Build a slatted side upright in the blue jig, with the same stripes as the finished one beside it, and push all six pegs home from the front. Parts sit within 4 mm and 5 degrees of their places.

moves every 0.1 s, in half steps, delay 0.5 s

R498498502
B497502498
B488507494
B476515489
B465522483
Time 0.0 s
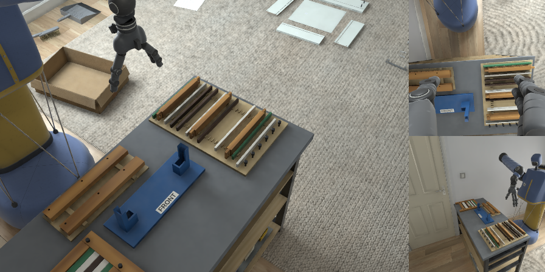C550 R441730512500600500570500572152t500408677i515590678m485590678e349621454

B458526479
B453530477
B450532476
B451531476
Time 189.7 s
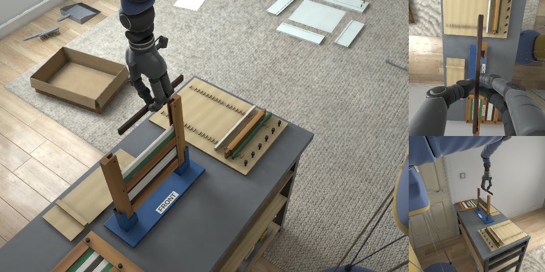C550 R463696444500600500580500441003t500487676i515512678m485513677e553573514

hold
hold
hold
R502502506
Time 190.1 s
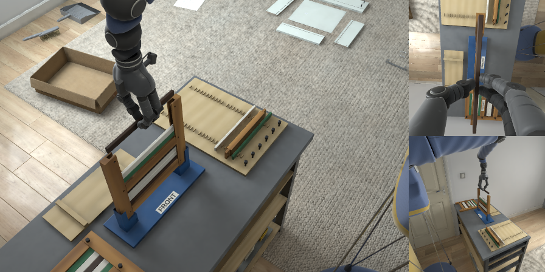C550 R457698433500600500580500441003t500487676i515512678m485513677e546575504

hold
R504502506
hold
hold
hold
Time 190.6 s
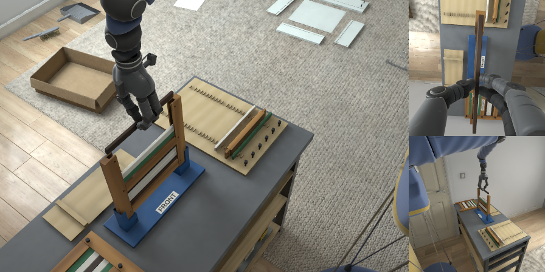C550 R457698432500600500580500441003t500487676i515512678m485513677e545575503

hold
hold
hold
R502502504502500494500
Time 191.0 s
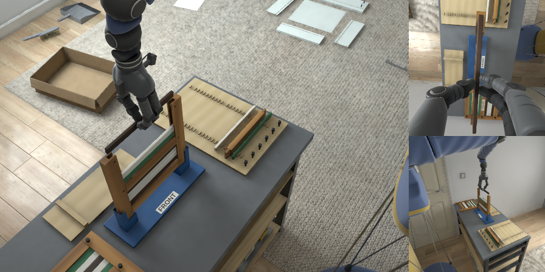C550 R457698433500600500580500441003t500487676i515512678m485513677e545575504

R502504506502500490500
R500504504500502490500
R502506504500502490500
R504508504502500494500
R504510504
R504514504
R504518504
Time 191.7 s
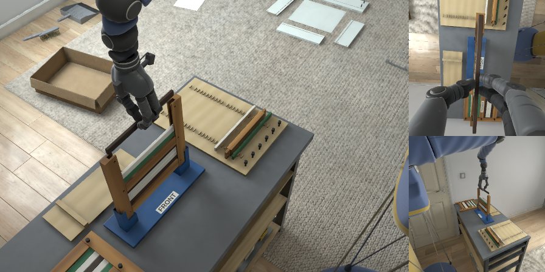C550 R457698433503600501580498440003t500487676i515512678m485513677e544575501

R500516502
R498512500498500502500
R502512500496500504500
R506514504494500504500
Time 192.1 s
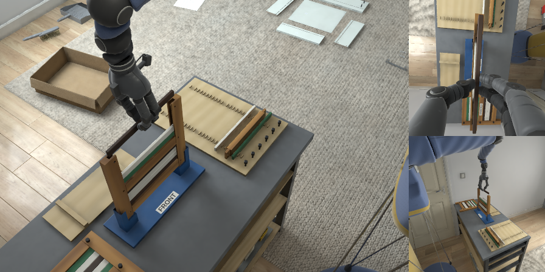C550 R457700433508600501580494440003t500487676i515512678m485513677e542576498

R506518506
R504520508
hold
R502504502
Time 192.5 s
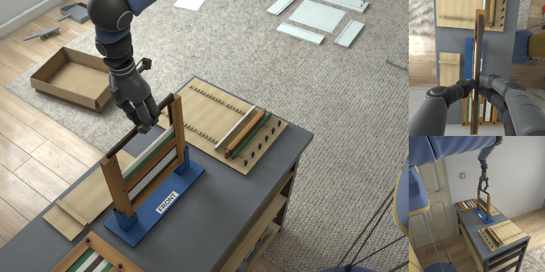C550 R457703433508600501580494440003t500487676i515512678m485512677e541578498

hold
hold
hold
hold
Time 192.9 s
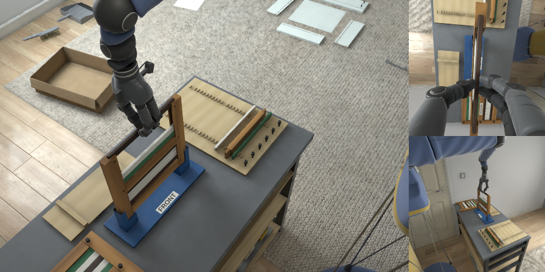C550 R457706433506600498580494440003t500487676i515512678m485512677e542581501

R504502504
hold
hold
hold
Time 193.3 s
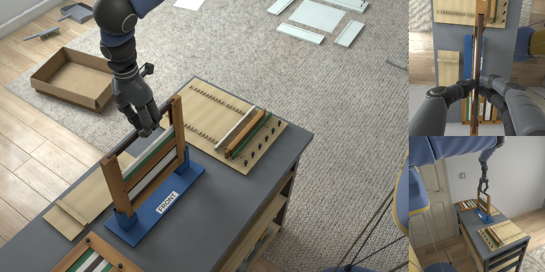C550 R457706433506600498580494440003t500487676i515512678m485512677e542581501

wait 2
R504520504t500521490m500482491
R504542504
R502560504e453544422
R502568502e453546420
R504562502
R504548502
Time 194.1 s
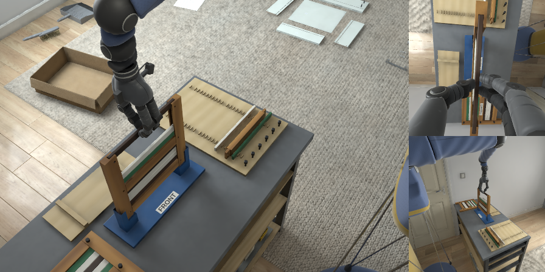C550 R457706433506600498580494440003t500487676i515512678m485512677e542581501

R504530502
R504520502t500516493i500486494m500487494
R504514504t500506498i500495498m500495498
Rt500499500i500501500m500501500
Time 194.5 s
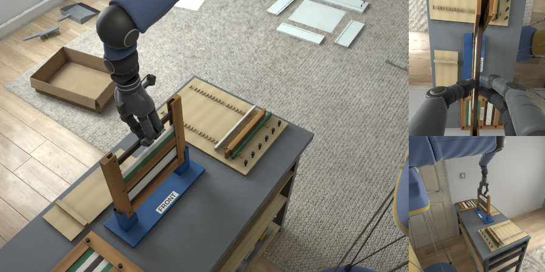C550 R457718433506600498580494440003t500487676i515512678m485512677e540588499

Rt500498500i500502500m500502500
Rt500497500i500503500m500503500
Rt500496500i500504500m500504500
Rt500495500i500505500m500505500
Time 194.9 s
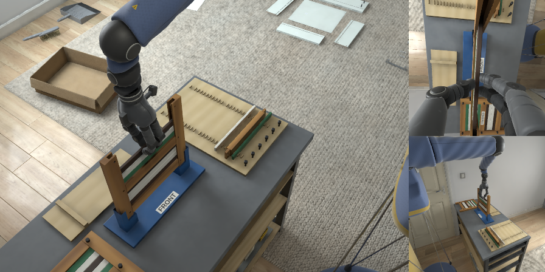C550 R457726433506600498580494440003t500487676i515512678m485512677e539593498

R504500502m500503500
R506484502
R510466500
R533466481500500502500m500501501
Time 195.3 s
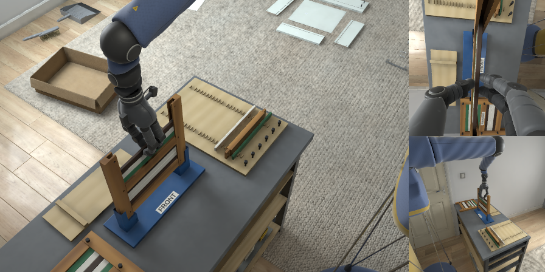C550 R457726433506600498580494440008t500484676i515515678m485515677e539594498

R561480462502500504500
R582490455502500506500e478490457
R592492453502498506500
R597496484502498504500
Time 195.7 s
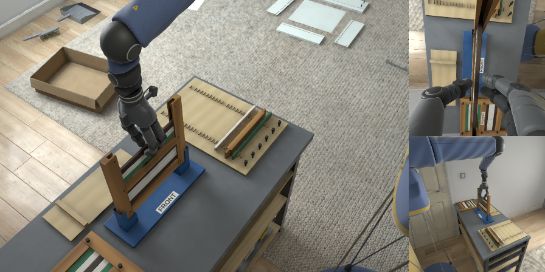C550 R457725433506600498580494440017t500479676i515519678m485519677e540593499

R597502524500500502500
R586506561
R575510585e513498519
R567512593500500498500
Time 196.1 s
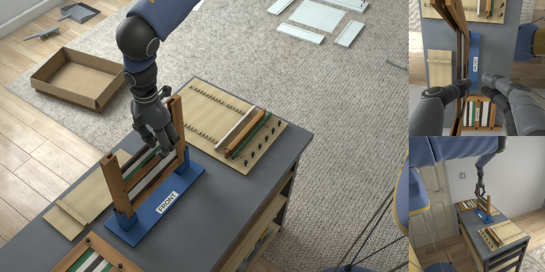C550 R469719425502600499580497440018t500479676i515519678m485520678e543588504

R563510590
R563514588
R565518590i500499500m500499500e515500515
R561530588t500501500e510504508
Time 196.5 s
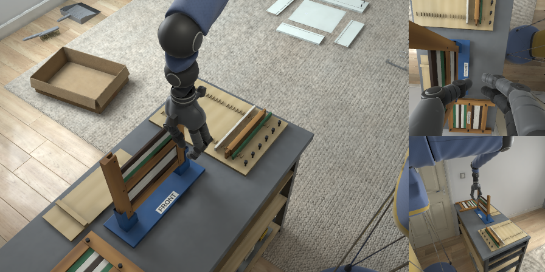C550 R489719428499600500580501441018t500479676i515520678m485520678e552587516

R557544586e510516512
R551558580e502528506
R545568576e496536500
R543576572e490542496
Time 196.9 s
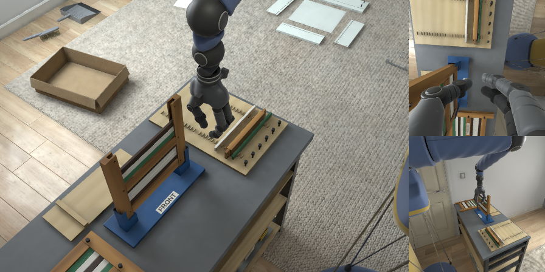C550 R504721447500600500580500441018t500479676i515520678m485520678e567587533

R540576568e490538496
R540576566e486536493
R542580566e498554500
R540576568e510566504
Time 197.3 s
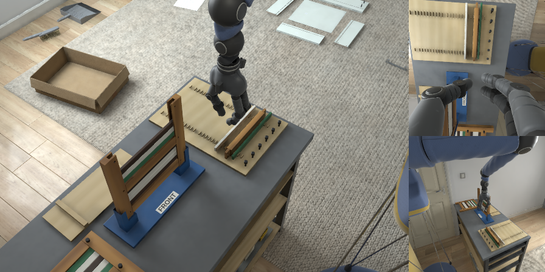C550 R516730466500600500580500441016t500480676i515519678m485519678e581591545

R542582566e508562502
R536572561500500502500
R534566553
R526550541
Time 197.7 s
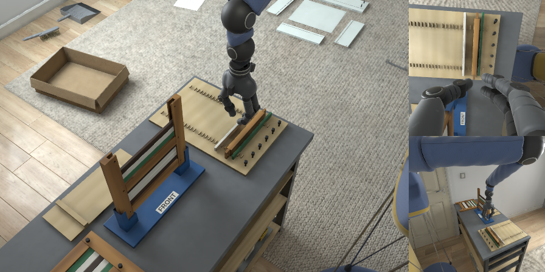C550 R525747481501600500580499441016t500480676i515519678m485519678e592601552

R519536529e478524487
R511520516e473520485
hold
hold
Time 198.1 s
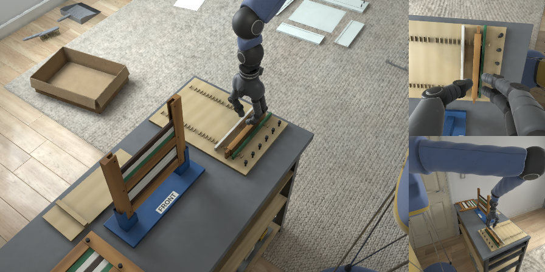C550 R533763495500600500580500441016t500480676i515519678m485519678e604614558

hold
hold
hold
R502502500
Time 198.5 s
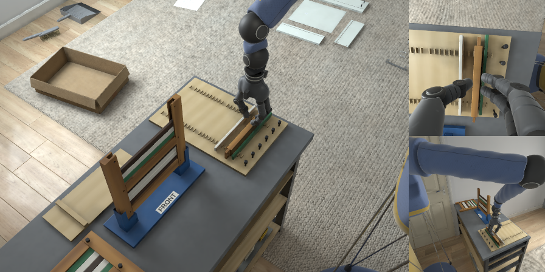C550 R537771502500600500580500441016t500480676i515519678m485519678e610620560

R502502498
hold
hold
hold
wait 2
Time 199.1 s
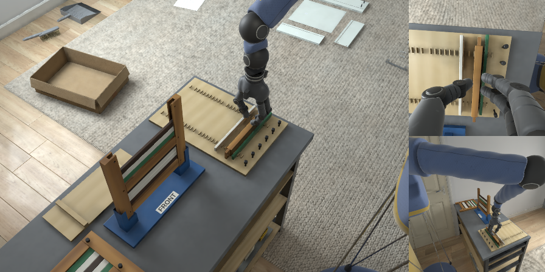C550 R537771502500600500580500441016t500480676i515519678m485519678e610620560

hold
R517504517
R535506533
R552506552
R564508562e544510514
R569508571e555510516
R570512569
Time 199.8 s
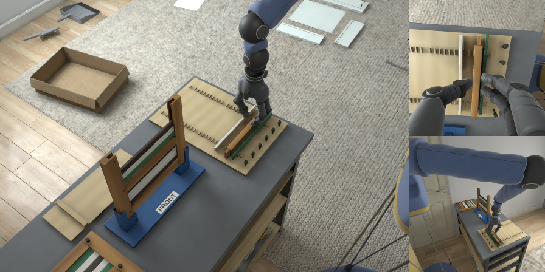C550 R538771502500600500581500441016t500480676i515519678m485519678e610620560

R548524550
R529540529
R510544508
R496540494
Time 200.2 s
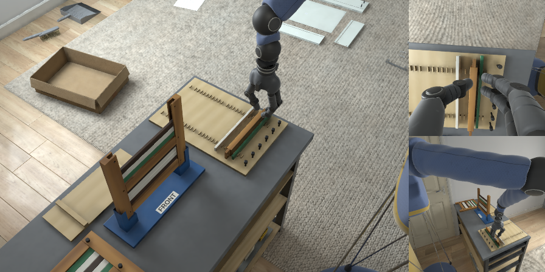C550 R550772514500600500580500441016t500480676i515519678m485519678e624621564

R489526482
R483508475
R477500465e421500479
R470502455
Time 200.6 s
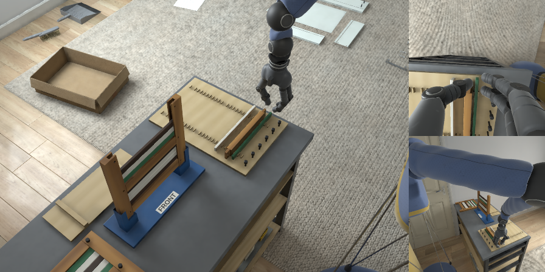C550 R559778523500600500581500441016t500480676i515519678m485519678e636623567

R464502449
R464502449
R466502451
R468504453e405506464
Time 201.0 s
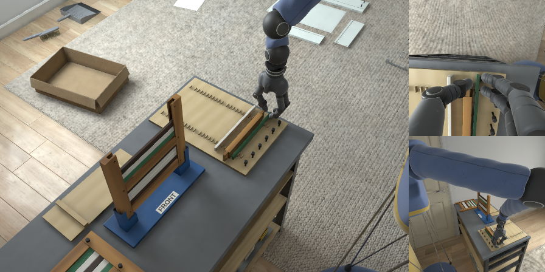C550 R556782519500600500580500441016t500480676i515519678m485519678e632627566

R472504459t500499501
R477502467
R489502482
hold
